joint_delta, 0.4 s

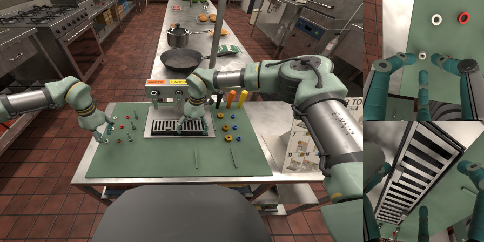R joints 95 14 -114 81 -100 77 39, 542 -43 858, -3 7 -100, -100 -3 3, 113, tips 0 -64 147, 58 33 146, -54 31 147. L joints 90 57 -104 100 -120 91 -27, 487 344 861, 1 0 -100, 71 -70 0, 28, tips 0 22 146, 19 -11 147, -19 -11 147. Torso joints 350. Base. Head 0 48. Camera 106 2 1383, 67 0 -75, 0 -100 0

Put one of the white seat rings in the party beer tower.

R523503506507511519492497t500502500i496499501m499500500 L500500500500500500500501t500500501i500500500m500500500
